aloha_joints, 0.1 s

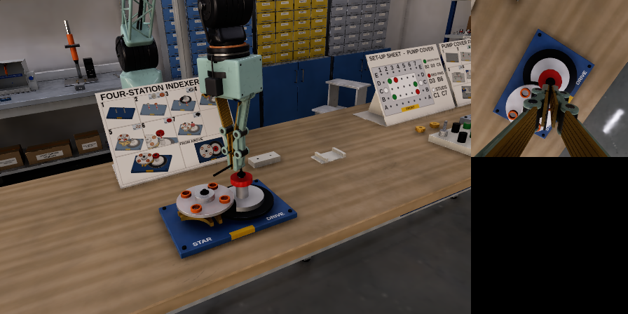R joints -6 38 100 0 41 71, 814 81 151, 1 0 -100, 91 42 1, 4. Torso joints 100. Camera 1469 -189 494, -84 34 -43, 41 91 -6
[-0.103, 0.669, 1.742, 0.001, 0.722, 1.241, 0.02, 0.100]

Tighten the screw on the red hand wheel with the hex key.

[-0.102, 0.670, 1.743, 0.007, 0.728, 1.428, 0.00, 0.100]
